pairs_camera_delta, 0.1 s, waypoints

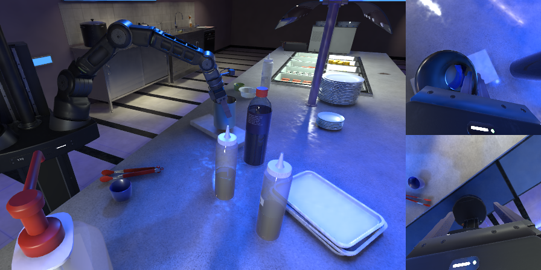R -601 11 603, 1 87 48, -75 33 -58, 110. L 117 -97 1095, 38 76 52, 8 54 -84, 10. Camera 577, 0 -87 -49

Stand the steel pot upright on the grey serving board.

R: position x=+0 y=+0 z=+0 | L: position x=+0 y=+0 z=+0 rotation rx=-0.1 ry=+0.3 rz=+0.3 grip=-10
